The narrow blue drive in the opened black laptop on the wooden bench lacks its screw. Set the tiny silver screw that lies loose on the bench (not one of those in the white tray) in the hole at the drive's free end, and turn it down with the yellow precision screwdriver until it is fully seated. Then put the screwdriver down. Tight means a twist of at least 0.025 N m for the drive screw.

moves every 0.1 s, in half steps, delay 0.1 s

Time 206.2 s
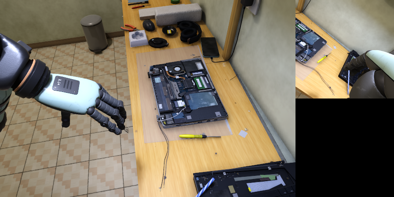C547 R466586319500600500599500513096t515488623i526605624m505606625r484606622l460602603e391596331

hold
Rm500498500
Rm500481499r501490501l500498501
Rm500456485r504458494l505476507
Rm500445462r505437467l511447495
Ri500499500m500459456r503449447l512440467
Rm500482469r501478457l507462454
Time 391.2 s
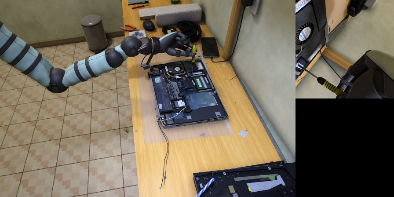C547 R535621422592517465534507594004t515536624i521556625m505554625r488543556l472540551e402631403

R501500492500466500500
R501500494500464500500
R503500492502464500500
R503500492502466502500
R503498494502466502500
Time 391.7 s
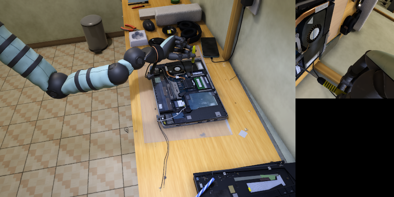C547 R535621421598517496503508600004t515536624i521556625m505554625r488543556l472540551e410626392

R503500494502466500500
R503500492500466500500
R503500492500464502500
R503498494502468502500
R503496496502480500500
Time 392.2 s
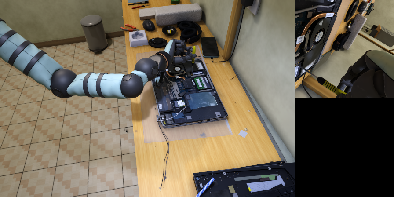C547 R535621421595517527472507596004t515536624i521556625m505554625r488543556l472540551e424613381

hold
hold
hold
R500502500
R500504500
R498506498
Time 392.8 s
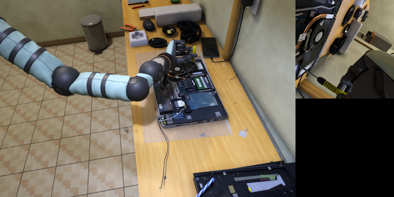C547 R535621421594517530469507595004t515536624i521556625m505554625r488543556l472540551e426611380

hold
R500502500
hold
Rt504533484
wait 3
R502500502
hold
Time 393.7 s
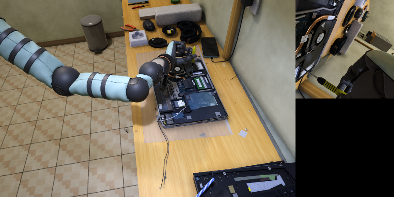C547 R535622421594517530469507595004t515536624i521556625m505554625r488543556l472540551e426611380

R500500502500502500500
R498500500
R498500498498502500500
R499500496
R499500496500502500500
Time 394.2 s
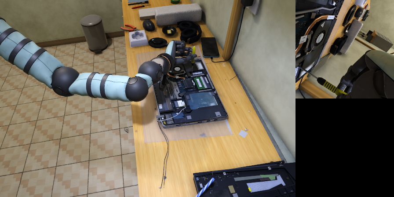C547 R535622421594518528470507595004t514536624i521556625m505554625r488543556l472540551e425612380

hold
hold
R502500500
R504500503500502500500
R503500505
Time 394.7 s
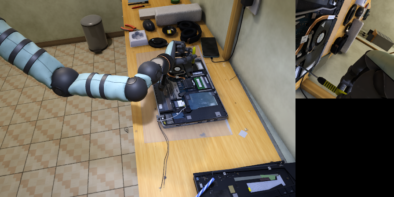C547 R535622420595517527471507596004t515536624i521556625m505554625r488543556l472540551e425613381

R499500504
R498500500500502500500
R496500497
hold
R498500498498502500500
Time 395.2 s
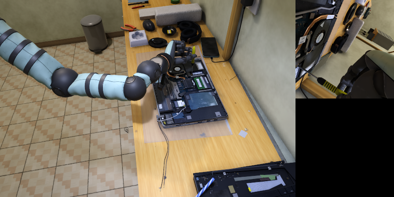C547 R535622421595517526472507596004t514536624i521556625m505554625r488543556l472540551e424614381

R500500500
R502502500500502500500
R502500500
R500500500
hold
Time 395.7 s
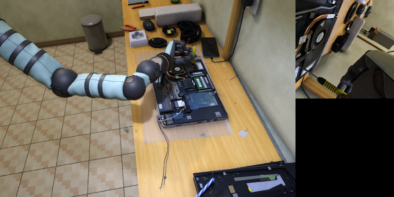C547 R535622421595517525474507596004t514536624i521556625m505554625r488543556l472540551e423615382

hold
R500502500
R498504500500502500500
R498504502500516500500
R499504506500530500500
R497504510500536500500
R497504506500534500500
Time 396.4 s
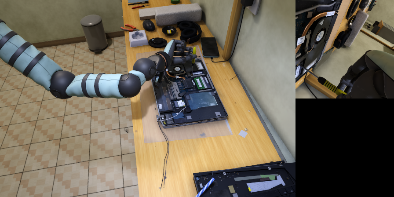C547 R535622421598517511488507599004t514536624i521555625m505554625r488543556l472540551e415623388

R495504503500522500500t506533484
hold
hold
hold
R499504504500516502500
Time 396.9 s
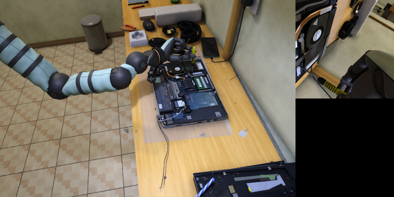C547 R535622421599517498501507600004t515536624i521555625m505554625r488543556l472540551e411626391

R501504506500532502500
R499504510500538500500
R499504506500536500500
R497504504500522500500
hold
